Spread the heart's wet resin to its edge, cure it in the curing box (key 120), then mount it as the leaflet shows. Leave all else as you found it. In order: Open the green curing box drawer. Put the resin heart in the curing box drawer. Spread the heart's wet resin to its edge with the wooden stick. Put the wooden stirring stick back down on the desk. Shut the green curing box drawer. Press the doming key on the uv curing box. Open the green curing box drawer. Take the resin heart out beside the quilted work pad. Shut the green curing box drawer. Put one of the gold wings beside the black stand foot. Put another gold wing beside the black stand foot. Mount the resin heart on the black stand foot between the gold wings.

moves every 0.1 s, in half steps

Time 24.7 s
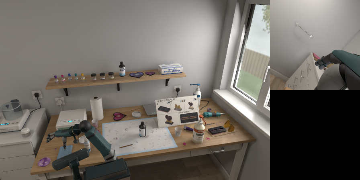C527 R367716488452588497412452506096t515488623i521606624m504606625e455765491

hold
E492500
E471499
E440499
E406498
E376498
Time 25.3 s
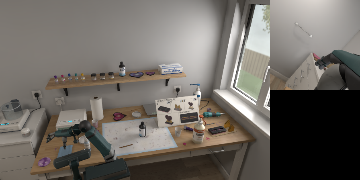C527 R367716488452588497412452506096t515488623i521606624m504606625e455765491

E355497
E344497
E345497
E357497
E380497
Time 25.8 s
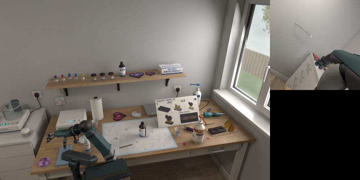C527 R367716488452588497412452506096t515488623i521606624m504606625e455765491

E412498
E448499
hold
hold
hold
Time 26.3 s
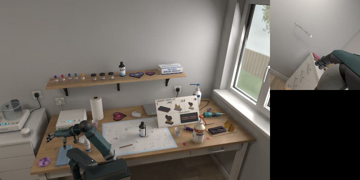C527 R367716488452588497412452506096t515488623i521606624m504606625e455765491

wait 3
E502500
E513501
E533503
E559505
E588508
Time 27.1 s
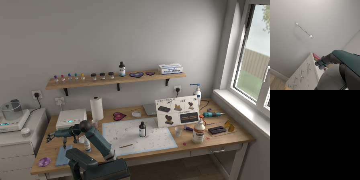C527 R367716488452588497412452506096t515488623i521606624m504606625e455765491

E614510
E638512
E657513
E671515
E680516
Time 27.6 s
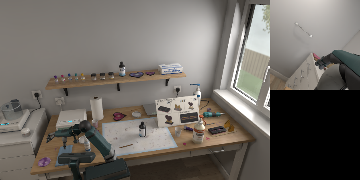C527 R367716488452588497412452506096t515488623i521606624m504606625e455765491

E683516
E680515
E672515
E658514
E640512
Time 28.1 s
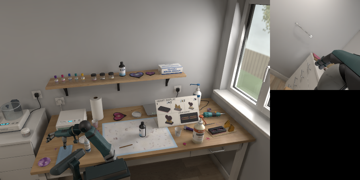C527 R367716488452588497412452506096t515488623i521606624m504606625e455765491

E617510
E590508
E561505
hold
hold
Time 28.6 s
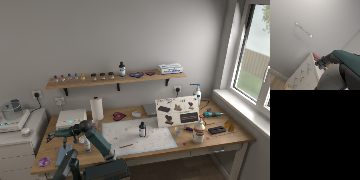C527 R367716488452588497412452506096t515488623i521606624m504606625e455765491

hold
hold
hold
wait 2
B499500498
B498500492
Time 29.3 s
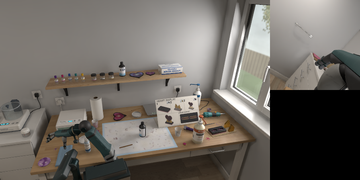C527 R367716488452588497412452506096t515488623i521606624m504606625e455765491

B495500482
B491500471
B487500460
B485501451
R500500502 B483501442
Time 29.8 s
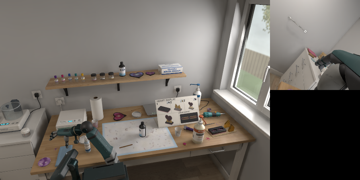C527 R371716493452588504414452518096t515488623i521606624m504606625e457765485

B480501435
B478501429
B477502423
B476502419
B474502417
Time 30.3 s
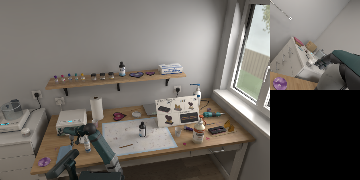C527 R379716500455588516422452540096t515488623i521606624m504606625e461765470

B474502416
B474502415
R501500502 B474502416
B475502419
B476502423
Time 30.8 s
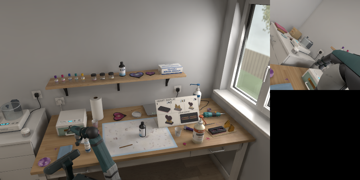C527 R391716504462588529437452561096t515488623i521606624m504606625e460765451

B478502429
R500500500500500500500 B480502436
B483501443
B485501452
B488501461
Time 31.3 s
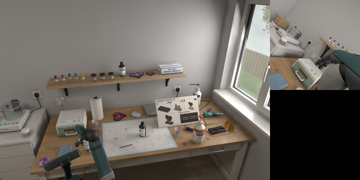C527 R400716505469588536451452573096t515488623i521606624m504606625e456765438

B491501470
R500500500 B494501481
B497501491
R498500499
hold
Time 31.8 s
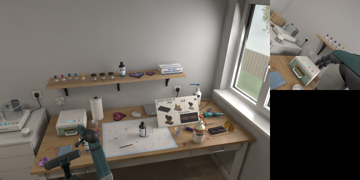C527 R401716505470588538455452575096t515488623i521606624m504606625e454765435

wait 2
R500498500 B500500500
R500494500e500494500
R500488500e501488498
R500482500e501480498
R500474500e501474498
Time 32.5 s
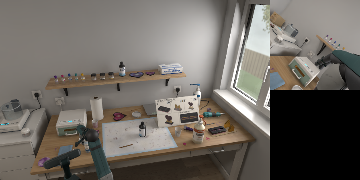C527 R401714505470588538455452575096t515488623i521606624m504606625e454763435

R500468500e501466498
R500460500e501460498
R500454500e499456502
R500450500e496454507
R500444500e490454515
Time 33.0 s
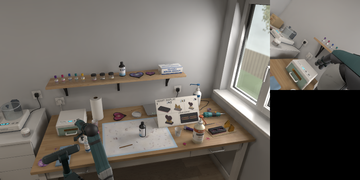C527 R401703505470588538455452575096t515488623i521606624m504606625e454752436

R500446500e492454514
R500454500e498456503
R501458498e502458497
R500458500e502458497
R500456500e501456498
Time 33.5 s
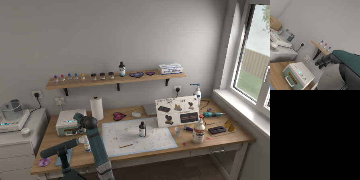C527 R401691505470588538455452575096t515488623i521606624m504606625e453741437

R500456500e500456500
R500458500e501456498
R500456500e500456500
R500456500e502456497
R500454500e501454498
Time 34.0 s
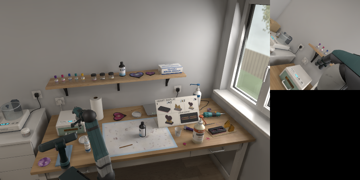C527 R401679505470588538455452575096t515488623i521606624m504606625e453730437

R500454500e499454502
R500454500e499456502
R500458500e501456498
R500458500e502456497
R500454500e499456502
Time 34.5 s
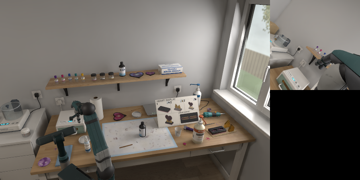C527 R401668505470588538455452575096t515488623i521606624m504606625e453718437

R500454500e499456502
R500456500e501456498
R500456500e500456500
R500456500e500456500
R500458500e501456498
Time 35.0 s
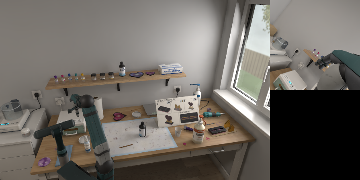C527 R401656505470588538455452575096t515488623i521606624m504606625e453707437

R501456498e500456500
R501456498e500456500
R498458499e502458497
R500458500e502456497
R500456500e500456500
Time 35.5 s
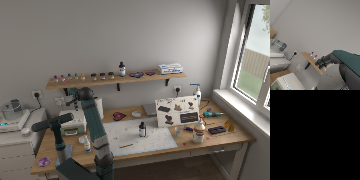C527 R401645505470588538454452575096t515488623i521606624m504606625e453695437

R500456500e499456502
R500456500e500458500
R500458500e501456498
R500456500e501456498
R500454500e499454502
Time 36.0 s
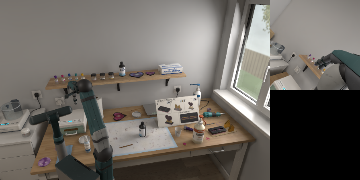C527 R401634505470588538455452575096t515488623i521606624m504606625e453684437

R500454500e500456500
R500458500e501456498
R500458500e501458498
R500456500e500458500
R500458500e502458497
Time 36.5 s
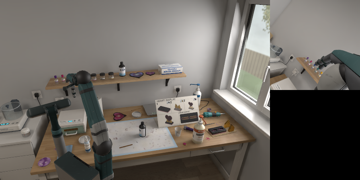C527 R401623505470588538455452575096t515488623i521606624m504606625e453673437

R500464500e507458488
R501472498e510464485
R501480498e506474490
R500486500e501486498
Re499494502
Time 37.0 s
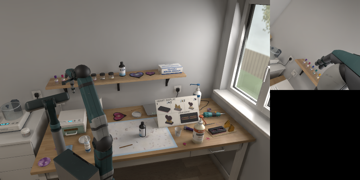C527 R401616505470588538455452575096t515488623i521606624m504606625e454665435

hold
hold
R500496500
R500490500e500490500
R500480500e501480498
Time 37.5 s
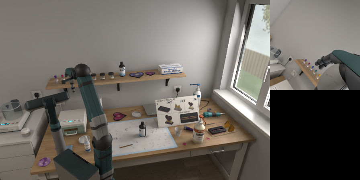C527 R401615505470588538455452575096t515488623i521606624m504606625e454665435

R500470500e502468497
R500460500e499460502
R500448500e494454510
R500442500e489452517
R500450500e495454508
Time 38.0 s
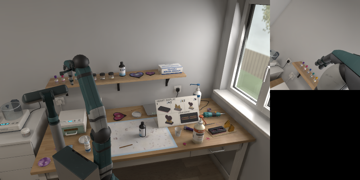C527 R401603505470588538455452575096t515488623i521606624m504606625e453654437

R500456500e499456502
R501456498e500458500
R500454500e499456502
R497458501e502456497
R500458500e502456497
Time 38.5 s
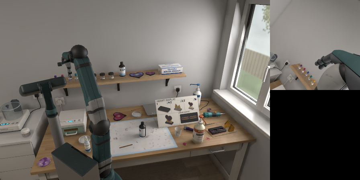C527 R401592505470588537454452575096t515488623i521606624m504606625e453643437

R501456498e500456500
R501456498e500456500
R500458500e501456498
R500456500e501456498
R500454500e500454500
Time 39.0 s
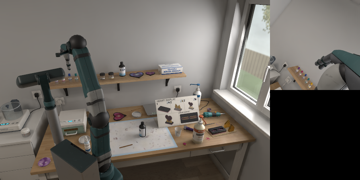C527 R401580505470588538455452575096t515488623i521606624m504606625e453632437

R500454500e500454500
R500454500e499456502
R500456500e500456500
R500458500e501456498
R500462500e505458492
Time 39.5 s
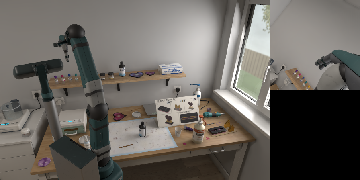C527 R401569505470588538455452575096t515488623i521606624m504606625e453620437

R501470498e511462483
R501482498e508476486
Re503490495
hold
hold
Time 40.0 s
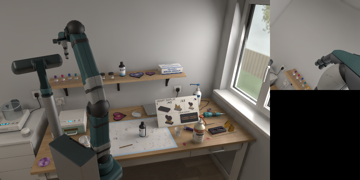C527 R401566505470588538455452575096t515488623i521606624m504606625e454615435

hold
R485512521
R469528546498500499500
R456548567496500495500
R454562575497500493500
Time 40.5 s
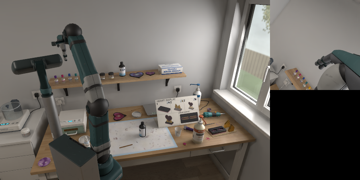C527 R395573515472589536453455576096t515488623i521606624m504606625e454615436

R451570578497500493500
R451572578496500495500
R450574580496500495500
R451578578497500493500
R456580571497500493500
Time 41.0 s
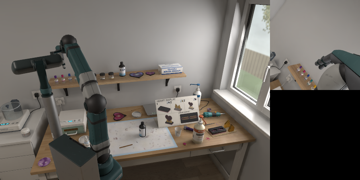C527 R383593535477592532450460577096t515488623i521606624m504606625e450614441

R458582568496500495500
R463586559496500495500
R469590554494500494500
R474594545494500494500
R476598539494500494500
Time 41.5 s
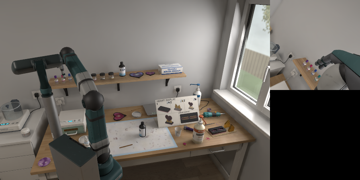C527 R374616549481594527448467579096t515488623i521606624m504606625e447613446

R480600532494500494500
R484602525492500495500
R488604519492500495500
R490606515492500495500
R493606512492500495500
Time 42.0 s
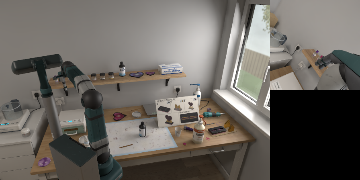C527 R371643554486597521447475581096t515488623i521606624m504606625e445613449

R494608510492500495500
R492608509492500495500
R491608511492500495500
R490608515493500493500
R487608520493500493500
